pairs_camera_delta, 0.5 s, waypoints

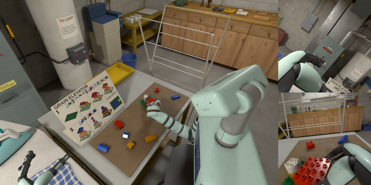R 94 74 1157, -40 2 92, 85 -36 38, 40, tips 13 2 105, 13 73 105, 5 37 53. L -234 166 412, 7 -57 82, 100 1 -8, 81, tips 13 10 103, 18 -89 104, 3 -89 105. Base. Camera 893, -1 -74 -68

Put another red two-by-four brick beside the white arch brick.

R: position x=+0 y=+5 z=+5 rotation rx=+0.0 ry=-0.1 rz=+0.0 grip=-15 thumb thumb_x=+1 thumb_y=+16 thumb_z=+0 index index_x=+1 index_y=-15 index_z=+0 middle middle_x=+0 middle_y=+0 middle_z=+0 | L: position x=+0 y=+0 z=+0 | base forward=+0 left=+0 turn_left=+0.0
